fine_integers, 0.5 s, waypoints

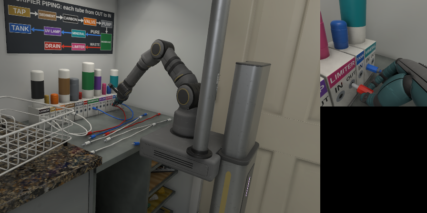R 620 -182 52, 65 5 -76, 9 -100 1, 3, tips 16 29 104, 14 50 105, 5 38 52. Base. Camera -332 924 447, 49 -84 -26, -85 -52 9
62024,-18178,5152,-29211,-1329,-10758,274,1570,2889,10422,1364,5006,10523,534,3839,5212,0,0,0

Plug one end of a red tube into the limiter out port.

62607,-18270,5166,-29142,-1573,-10730,2,1536,4364,9893,1623,3485,9912,533,3844,5207,20,11,6
